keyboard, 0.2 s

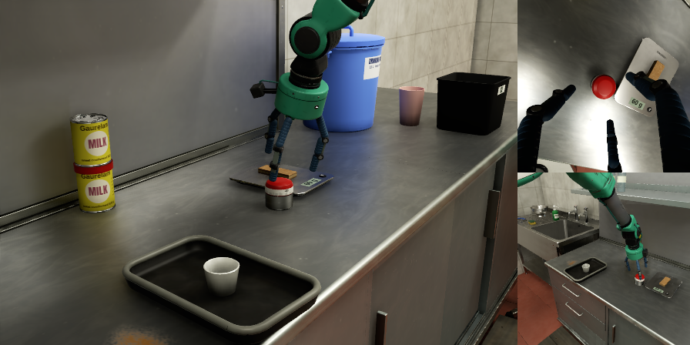R 54 381 1200, -18 95 25, -55 -31 78, 110. Camera 482, 0 31 95, 100 1 0

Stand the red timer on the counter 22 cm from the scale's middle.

> a3 f7 e7 x3
